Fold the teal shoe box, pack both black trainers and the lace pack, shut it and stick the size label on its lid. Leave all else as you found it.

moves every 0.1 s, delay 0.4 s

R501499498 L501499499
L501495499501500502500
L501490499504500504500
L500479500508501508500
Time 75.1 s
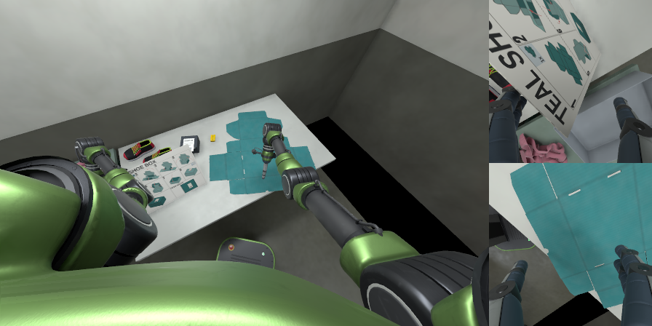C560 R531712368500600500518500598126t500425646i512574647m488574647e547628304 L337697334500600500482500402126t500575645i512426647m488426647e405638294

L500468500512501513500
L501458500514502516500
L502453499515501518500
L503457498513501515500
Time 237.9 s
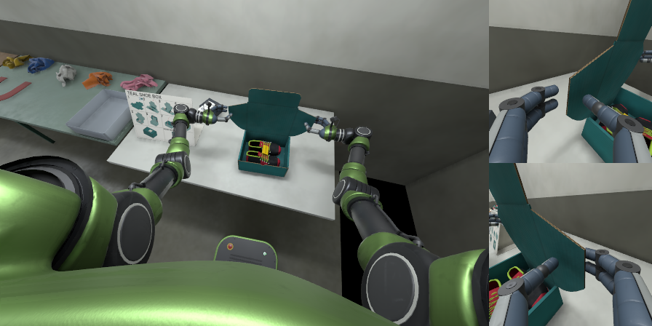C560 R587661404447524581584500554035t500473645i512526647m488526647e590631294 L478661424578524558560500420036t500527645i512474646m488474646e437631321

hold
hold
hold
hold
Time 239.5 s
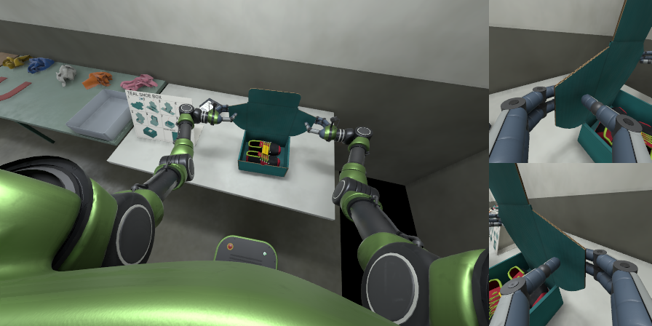C560 R587661404447524581584500554028t500477645i512522647m488522647e590631294 L483661423578524558560500420030t500524645i512477646m488477646e440633320

Rt500505500i500494500m500494500 L502499497t500496500i500504500m500504500
R498499497t500505500i500494499m500494499 Lt500496500i500504500m500504500
Rt500505500i500494499m500496499 L500499497t500496500i500504500m500504500
R498500496t500499500i500494500m500499499 L499499496t500496500i500504500m500505500
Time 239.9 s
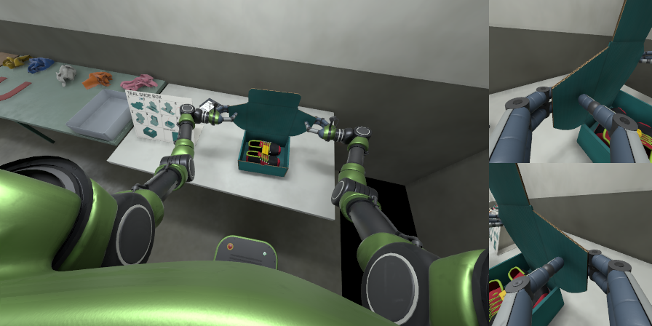C560 R585661404447524581584500554016t500482645i512515647m488516647e589632293 L484661423578524558560500420022t500520645i512481646m488481646e441633319

R498501495t500501500i500500501m500498499 L499500494t500496500i500504500m500505500
R497502492t500506498i500497499m500494498 L499501492t500496500i500504500m500499500
R496502490500501500500t500513495i500493496m500490497 L500502490t500501500i500504500
R495501488t500515493i500489494m500487495 L500502487i500504500
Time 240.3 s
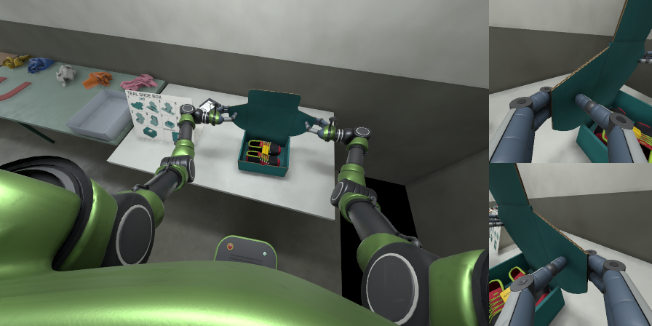C560 R585661404447524581584500554007t500487646i512509646m488513647e588633293 L485661422578524558560500420013t500515645i512485646m488485647e441634319

R494501487m500487495 L501500485i500504500
R493501486i500491496m500486494 L502500483t500497499i500501499m500503499
R491500485500501500500 L504499482t500491497i500505498m500508498
R488499484500502500500 L506499481500498500500t500486494i500509495m500512495
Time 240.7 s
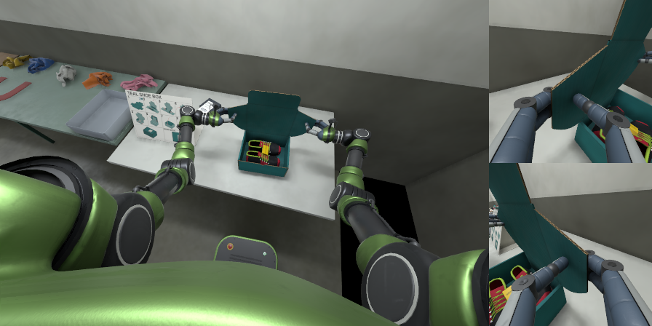C560 R584661402447524582584500554003t500489645i512507646m488512647e588635291 L485662420578525558560500420009t500513645i512489646m488484647e441635317

R485498484501504500500 L507499480500496500500t500487494i500509496m500512495
R482498484501507500500 L510499479500493499500t500493497m500511496
R479498485501509500500t500508497m500486494 L513498478501491499500t500494498i500509496m500512496
R476498487500511501500 L517498479501490499500i500510496
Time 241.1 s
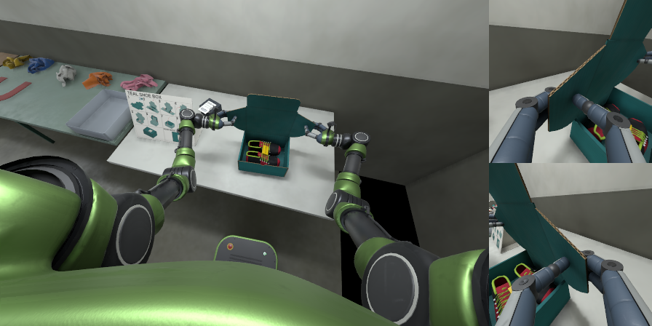C560 R582662397448525582584500553001t500491644i512506645m488511647e585639286 L485662415577525558560500420004t500509644i512492646m488486647e441640311

R476498489500512501500i500489495 L519498481501488500500i500511495m500510496
R476498492500513501500m500490496 L520498484500488500500m500507497
R476498494501513500500 L521498486500487500500
R475498497501513500500 L521498488500487500500t500493497i500512495m500504499
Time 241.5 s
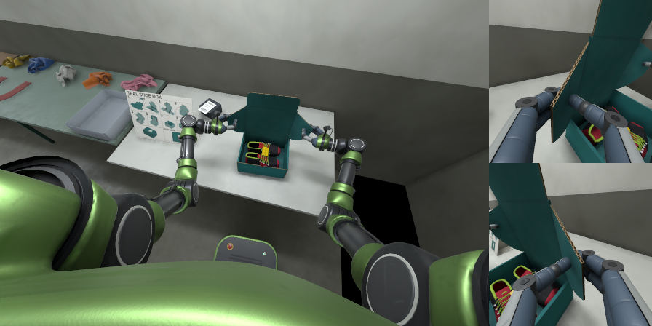C560 R577662392455525586589499546000t500493643i512507646m488509646e579647277 L488662408572524565567500426000t500505642i512491646m488489646e444647301

R475498499501512500500 L522498489500487500500
R476498500500512500500t500509496i500488495m500493498 L522498491501488499500
R478498501500511500500 L521498493501490499500
R483498502501508500500 L517498495501492500500
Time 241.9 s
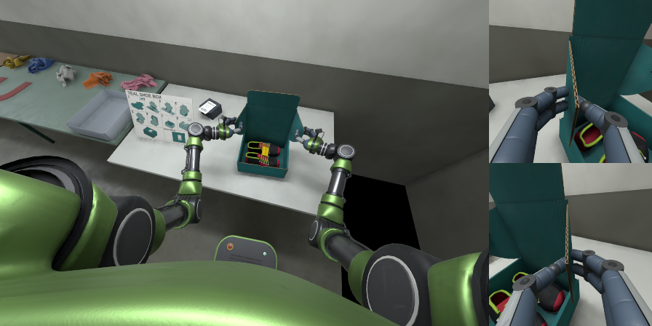C560 R570661390469525592595500532000t500492644i512507646m488507645e571653266 L494662404562525575577500436000t500507643i512491646m488491645e448653288

R487498502501505500500 L513498496500495500500
Rt500512494i500487494m500496498 L509498498t500491495i500513495m500502499
R495499500500501500500
Ri500488494
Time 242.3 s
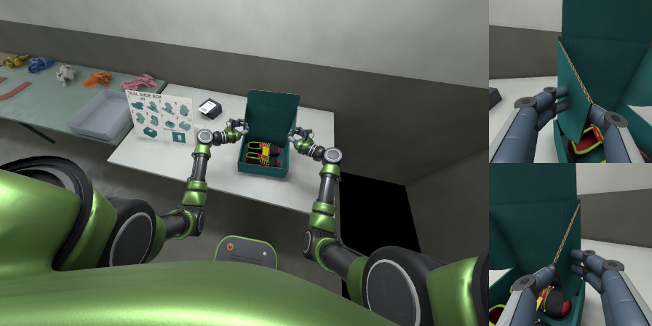C560 R563661390482525595598500518000t500490645i512508646m488506645e565656259 L501661402550524583586499448000t500508644i512490646m488491645e450656279

hold
Ri500485494 L502499498501501501500
hold
hold
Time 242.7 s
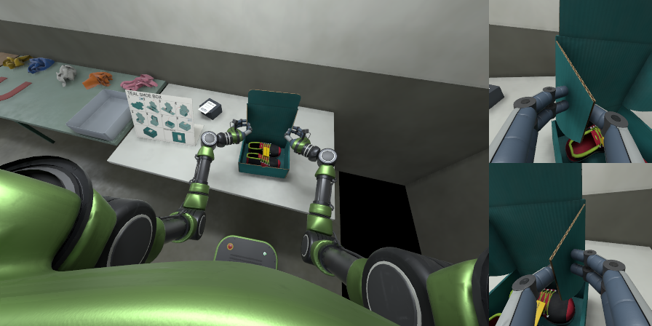C560 R561661391486524596599500514001t500490645i512509646m488506645e563656256 L503661401547524585588499452002t500509644i512489646m488491645e451656277

R498501496501498499500t500515493i500483493m500494498 L502501495t500487493i500518492m500503499
R498504492501497499500t500522488i500477489m500488495 L501504491501501500500t500480488i500524488m500509496
R498509484502496500500t500523486i500476488m500487494 L499509484t500479487i500525487m500510496
R498514478502495500500 L498513478502501499500
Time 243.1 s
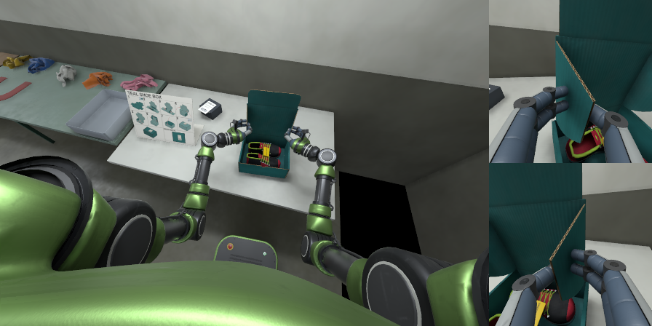C560 R560661391487524596599500514001t500490645i512509646m488506645e563656256 L503661401547524585588500452002t500509644i512489646m488491645e451656276

R497519474502496500500 L497518474
R496523473502496500500 L497522473502502499500i500523489
R495526474502497500500 L498525473502502500500
R494528476502498500500 L498527474503502499500
